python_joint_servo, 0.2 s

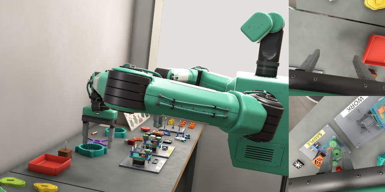R joints 94 52 -88 128 -85 93 -75, 444 -199 141, -1 -1 -100, 49 87 -1, 21. L joints 101 38 -101 103 97 -84 -26, 578 161 128, 0 0 -100, 100 0 0, 80. Torso joints 556. Base. Camera 156 1282 493, 23 -96 -15, -96 -25 10
right.servo_j([1.645, 0.900, -1.540, 2.228, -1.479, 1.624, -1.302])
right.gripper.move(0.021)
left.servo_j([1.770, 0.665, -1.766, 1.796, 1.701, -1.469, -0.462])
left.gripper.move(0.080)
torso.move(0.556)
base.move(0.000, 0.000, 0.000)

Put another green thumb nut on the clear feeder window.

right.servo_j([1.637, 0.737, -1.535, 2.143, -1.489, 1.612, -1.696])
right.gripper.move(0.017)
left.servo_j([1.771, 0.666, -1.764, 1.797, 1.702, -1.470, -0.462])
torso.move(0.555)
